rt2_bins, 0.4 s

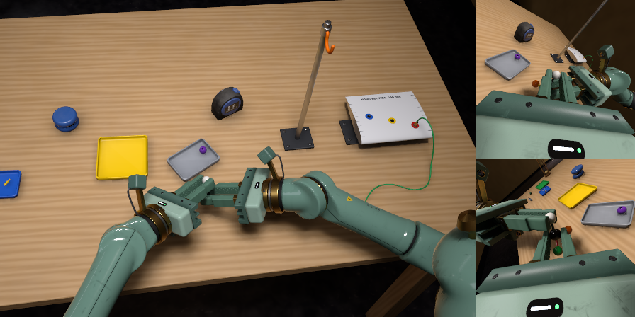R 515 278 70, 23 92 -33, 91 -33 -27, 21. L 520 286 105, 70 -68 -22, -58 -71 39, 16. Camera 18 312 962, 54 -9 -83, -8 -99 6

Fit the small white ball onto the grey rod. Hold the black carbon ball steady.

0 129 127 131 128 128 128 255 127 129 125 128 128 128 254
